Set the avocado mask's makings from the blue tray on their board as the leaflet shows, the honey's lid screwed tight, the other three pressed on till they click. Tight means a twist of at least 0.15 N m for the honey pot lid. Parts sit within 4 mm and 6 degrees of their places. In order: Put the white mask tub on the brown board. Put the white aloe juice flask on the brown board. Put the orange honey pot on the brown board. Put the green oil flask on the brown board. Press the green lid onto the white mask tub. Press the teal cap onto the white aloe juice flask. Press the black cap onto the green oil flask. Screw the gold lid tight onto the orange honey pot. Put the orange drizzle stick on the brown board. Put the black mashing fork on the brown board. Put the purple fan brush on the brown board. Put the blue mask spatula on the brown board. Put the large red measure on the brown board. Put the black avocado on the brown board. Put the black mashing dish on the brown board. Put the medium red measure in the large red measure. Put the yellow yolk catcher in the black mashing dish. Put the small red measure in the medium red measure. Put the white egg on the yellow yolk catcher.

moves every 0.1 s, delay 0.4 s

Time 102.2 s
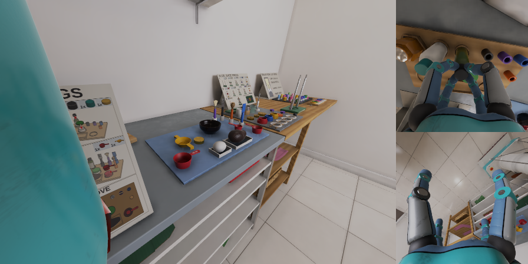C525 R628484207500600501436499577126t500427623i572500623m500572623r428500623e609450140 L357541368500600497473503596018t500514621i516500621m500483622r485500622e395447324 E550525

Lt500503500i502500500m500498500r498500500
Lt500503500i503500500m500497500r497500500
Lt500513501i513500500m500487500r485500500
Lt500519501i520500500m500481500r479500500
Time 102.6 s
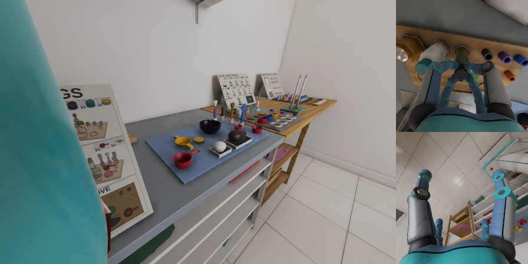C525 R628484207500600501436499577126t500427623i572500623m500572623r428500623e609450140 L357541368500600497473503596023t500517622i519500622m500481622r483500622e395447324 E550525

Lt500517501i516500501m500484501
hold
Lr496500500
hold
